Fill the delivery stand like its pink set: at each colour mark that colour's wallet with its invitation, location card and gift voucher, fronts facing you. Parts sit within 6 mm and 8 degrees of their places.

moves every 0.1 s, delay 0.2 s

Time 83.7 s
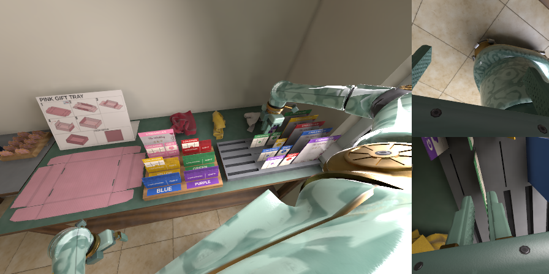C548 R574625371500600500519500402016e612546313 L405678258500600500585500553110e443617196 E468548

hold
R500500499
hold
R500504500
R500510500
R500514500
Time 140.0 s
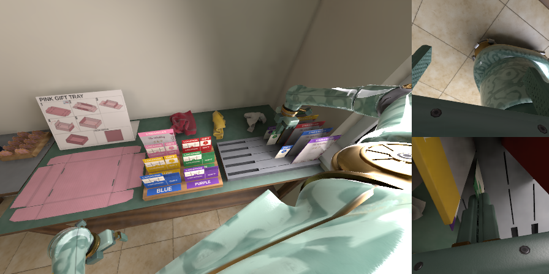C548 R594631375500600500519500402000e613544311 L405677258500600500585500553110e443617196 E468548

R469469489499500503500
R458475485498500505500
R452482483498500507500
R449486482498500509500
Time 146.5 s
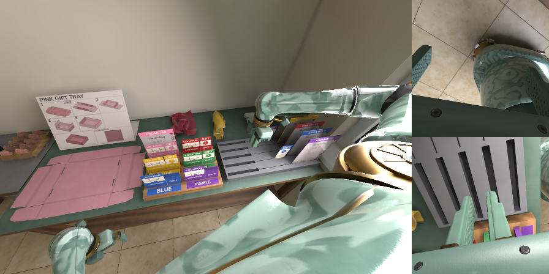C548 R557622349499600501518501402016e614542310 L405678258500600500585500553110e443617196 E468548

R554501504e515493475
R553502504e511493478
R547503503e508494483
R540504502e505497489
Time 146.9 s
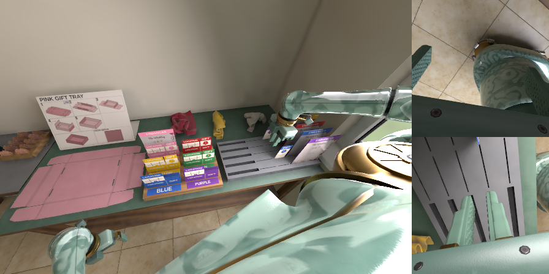C548 R580622351500600501518501402016e622537298 L406678258500600500585500553110e443617196 E468548

R526505502
R515506502
R506505500
R501502500
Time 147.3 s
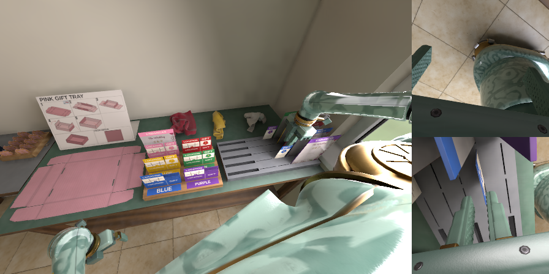C548 R596624352499600501518501402016e624536293 L405677258500600500585500553110e443617196 E468548

hold
R500500500
R500501500
R500507500
R500512500
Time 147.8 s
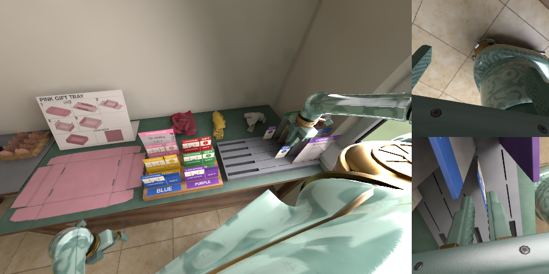C548 R598625352500600501519501402016e624536293 L405677258500600500585500553110e443617196 E468548

R500515500
R500515500
R500512500
R501507500
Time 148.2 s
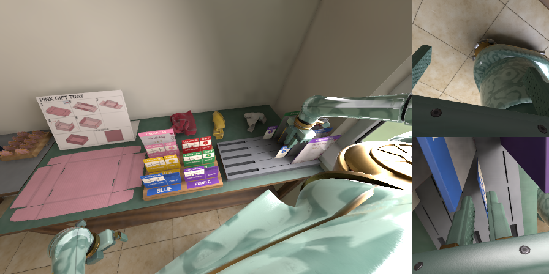C548 R598629352500600501519501402016e624537295 L405677258500600500585500553110e443617196 E468548

hold
hold
R499500500500500500484
hold
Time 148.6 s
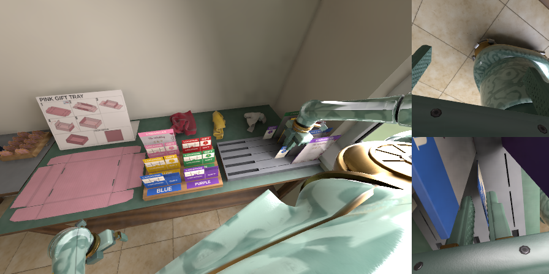C548 R599633352500600501519501402016e623537296 L405677258500600500585500553110e443617196 E468548

hold
hold
R500498500
R500487500
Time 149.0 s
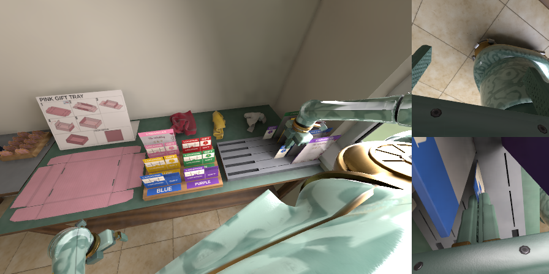C548 R598633352500600501519501402000e623537296 L405678258500600500585500553110e443617196 E468548

R499474499
R493465498
R484461497500500501500
R470463496
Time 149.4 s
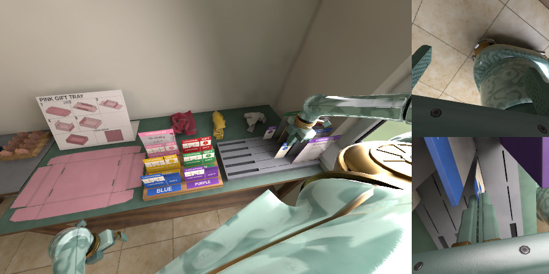C548 R598627352500600501519501402000e624536294 L405677258500600500585500553110e443617196 E468548

R459468493499500502500
R450473491499500503500e498504506
R447476490499500505500
R446478489499500505500
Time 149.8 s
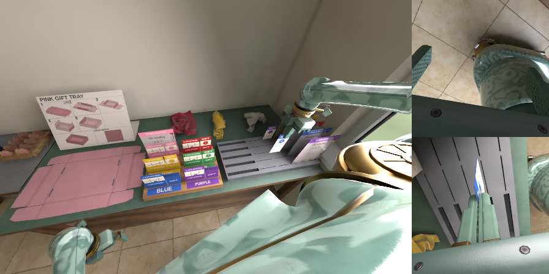C548 R587612350498600501519501402000e625533292 L405678258500600500585500553110e443617196 E468548

R446480488498500506500
R446482487498500506500
R446483485498500506500
R446483484499500506500
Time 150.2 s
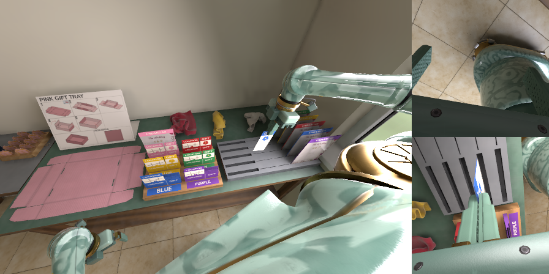C548 R562601345490600499518501402000e622535297 L406677258500600500585500553110e443617196 E468548

R446484484499499506500
R446485484499500505500
R446485483499500504500
R446485484499500503500e467507535
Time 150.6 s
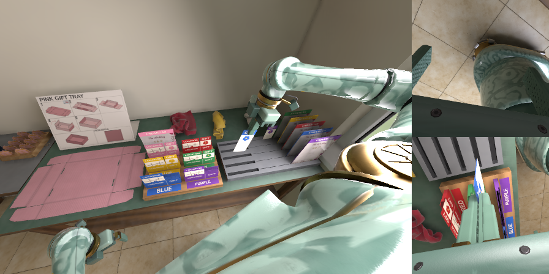C548 R539594338483598498519501402000e616539308 L405677258500600500585500553110e443617196 E468548

R446486484499500503500e462503535
R446488484
R447491483
R447493482
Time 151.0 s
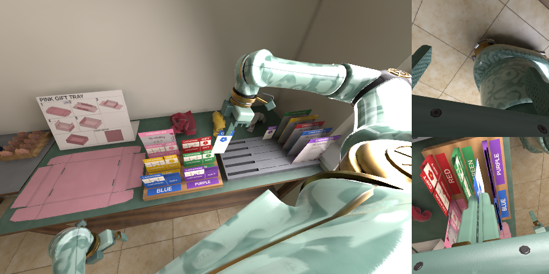C548 R516588331479598497518501402000e602542323 L405678258500600500585500553110e443617196 E468548

R446495481
R447501481
R447506482
R450516484
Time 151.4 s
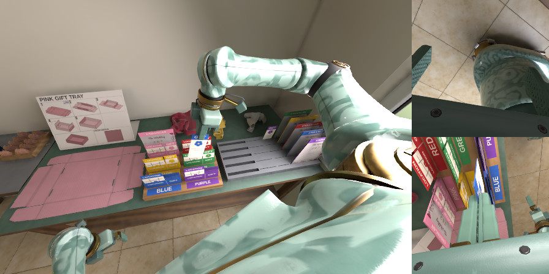C548 R494585324479598496518500402000e579542335 L406677258500600500585500553110e443617196 E468548

R455526486
R468535490
R480537495
R492531498
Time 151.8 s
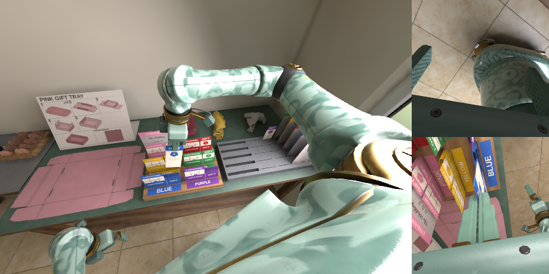C548 R473593317479598496519500402000e556546340 L406678258500600500585500553110e443617196 E468548

R498522500
hold
R501504501
hold
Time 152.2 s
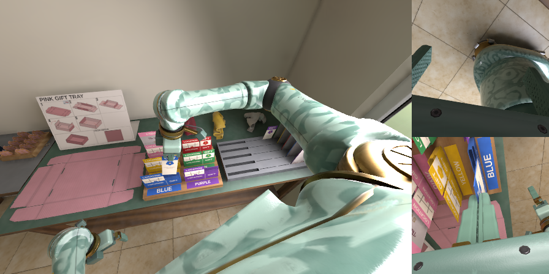C548 R470604316479598496518500402000e551554339 L406677258500600500585500553110e443617196 E468548

hold
hold
hold
R500507500
R500514500
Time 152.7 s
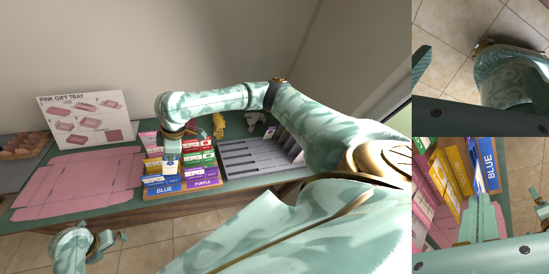C548 R470604316478598496518500402000e552554339 L406678258500600500585500553110e443617196 E468548

R501517500
R501516501
R500514502
R499511503
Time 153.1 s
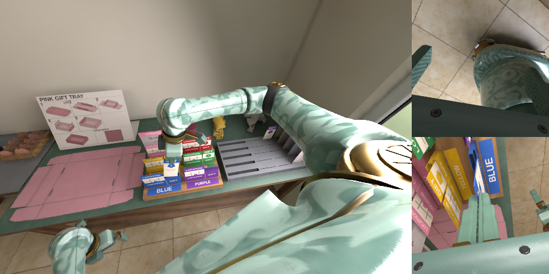C548 R470608317478598496518500402000e552557338 L406678258500600500585500553110e443617196 E468548

R499509503
R501508502
R503507500
R504506500501500499500
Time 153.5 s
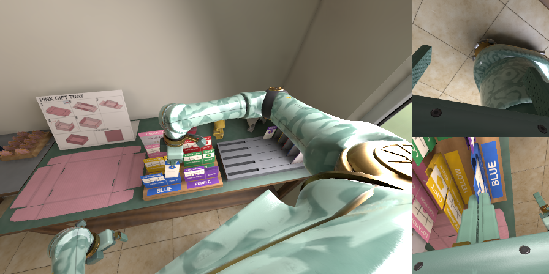C548 R470614318478598496518500402000e552560337 L406677258500600500585500553110e443617196 E468548

R503506500
R500507499501500498500
R492514497501500492500
R485520496502500487500
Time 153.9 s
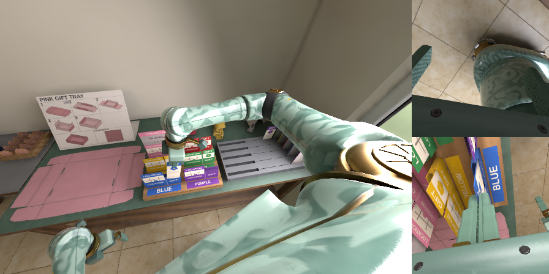C548 R471617318479598497518501402000e553562337 L406677258500600500585500553110e443617196 E468548

R484526496503500487500
R489528497503500489500
R495523498
R499516500
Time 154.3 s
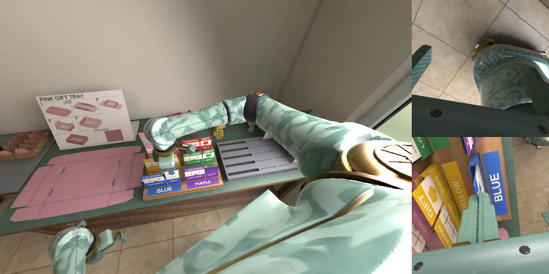C548 R465626316496600500519500402000e540563335 L406678258500600500585500553110e443617196 E468548

R501508500500500500500
hold
hold
R500500500
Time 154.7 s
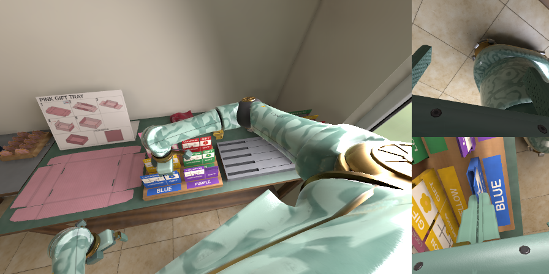C548 R464632316499600500519500402000e535566333 L405677258500600500585500553110e443617196 E468548

R500500500500500500516
hold
hold
hold
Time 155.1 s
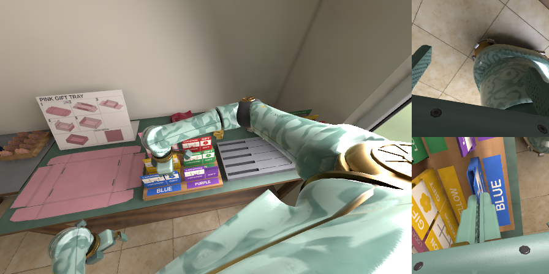C548 R464632316499600500519500402015e535566333 L406677258500600500585500553110e443617196 E468548

R500498500
R500489500
R502480500
R510478505
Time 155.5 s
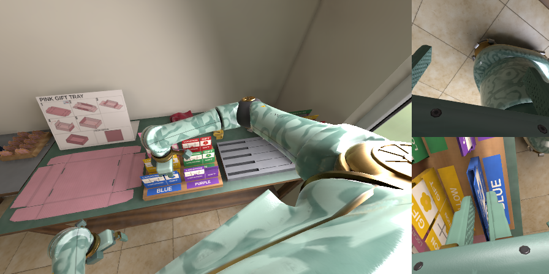C548 R464631316499600500519501402016e535566333 L406677258500600500585500553110e443617196 E468548

R521482511e523491507
R534487518
R544491523
R548494526
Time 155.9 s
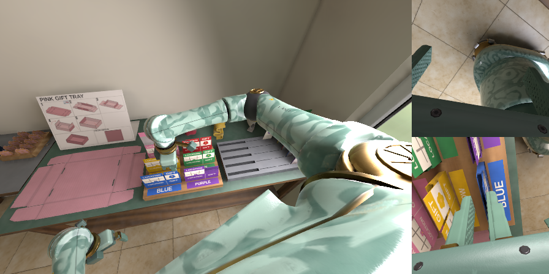C548 R470622320499600501519501402016e540561336 L406678258500600500585500553110e443617196 E468548

R548496526
R549498525
R549499525
R549500526
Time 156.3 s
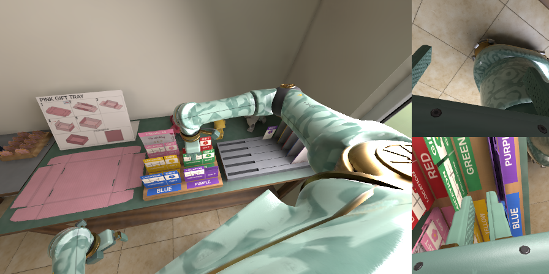C548 R490620331499600501519501402016e560558337 L405678258500600500585500553110e443617196 E468548

R549500526
R548500526500500500500
R548501526
R549502526
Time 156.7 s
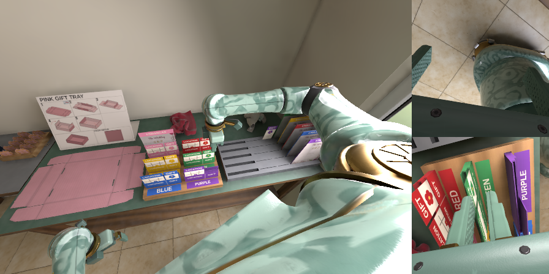C548 R511620342499600501519501402016e581555333 L405678258500600500585500553110e443617196 E468548

R549501526
R548501526
R548501526
R549502526
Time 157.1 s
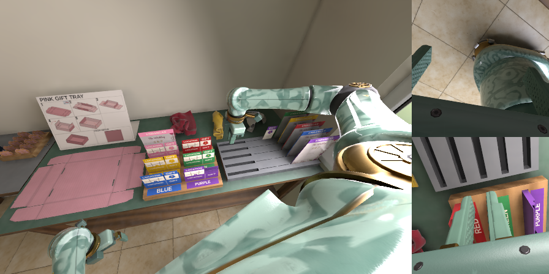C548 R531620353499600500519501402016e596551326 L405678258500600500585500553110e443617196 E468548

R549502526
R548502526
R548502526
R549502526
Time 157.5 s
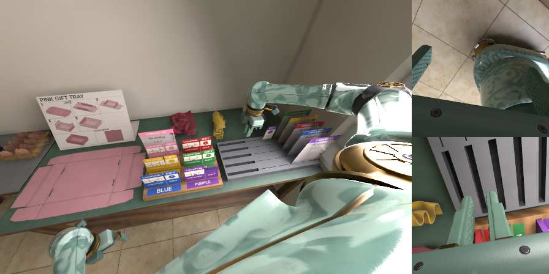C548 R552621364499600500519500402016e605548319 L405678258500600500585500553110e443617196 E468548

R548502526
R548503526
R547504525
R542504522
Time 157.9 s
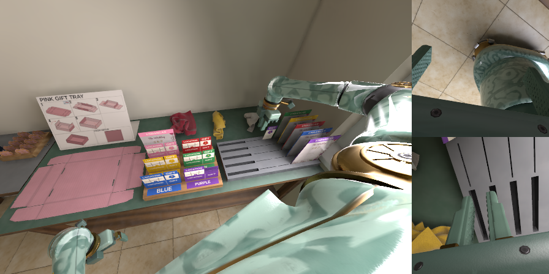C548 R573622376499600500519500402016e609546316 L405678258500600500585500553110e443617196 E468548

R535504519
R524506513
R513507508
R505505503
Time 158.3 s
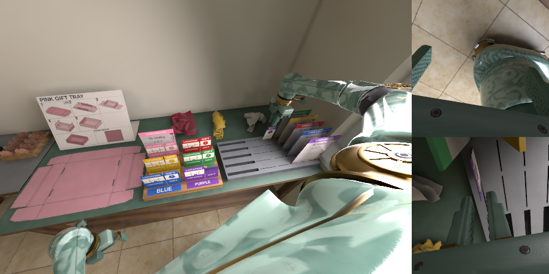C548 R590624385499600500519500402016e608548317 L405678258500600500585500553110e443617196 E468548

hold
hold
hold
R500506500
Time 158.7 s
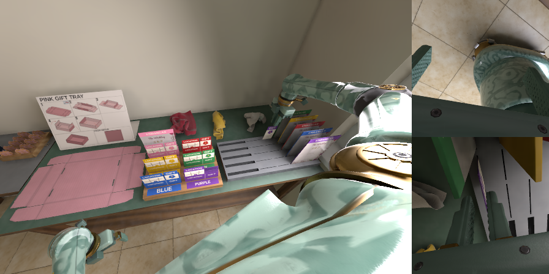C548 R592625386499600500519500402016e606549318 L405678258500600500585500553110e443617196 E468548

R500513500
R500516500
R500516500
R500512500
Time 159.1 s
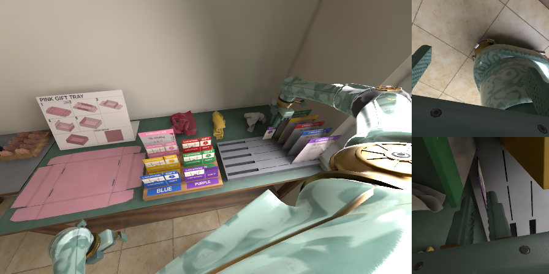C548 R592629386499600500519500402016e606550318 L405678258500600500585500553110e443617196 E468548

R500507499
R500503499
hold
hold
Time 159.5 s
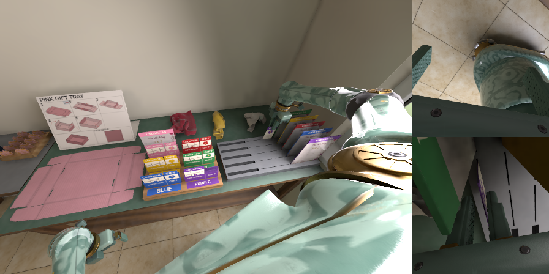C548 R592633386499600500519500402016e604552319 L405678258500600500585500553110e443617196 E468548

R500500500500500499484
hold
R500500500500500500500
hold
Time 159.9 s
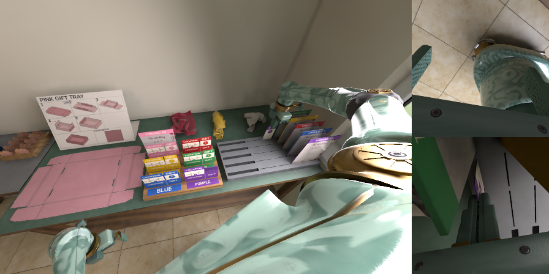C548 R592633386500600500519500402000e604552319 L405678258500600500585500553110e443617196 E468548

R500498500
R500487500
R499474499
R494464495
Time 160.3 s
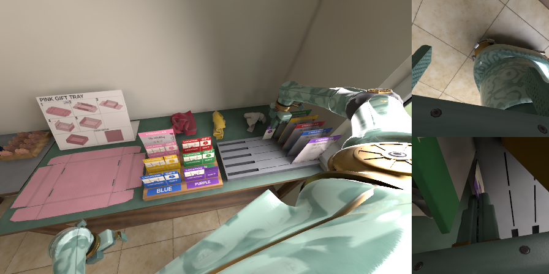C548 R592633386500600500519500402000e604552319 L405678258500600500585500553110e443617196 E468548

R488461489500500501500
R476466480499500503500
R464474472499500505500
R456480467499500506500
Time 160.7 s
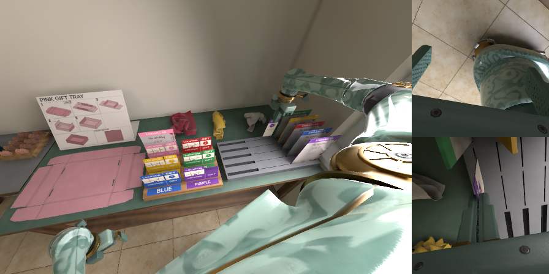C548 R589619384499600501519501402000e609546316 L405678258500600500585500553110e443617196 E468548

R454485465498500508500
R452488463497500509500
R452491463497500509500
R452493464498500508500
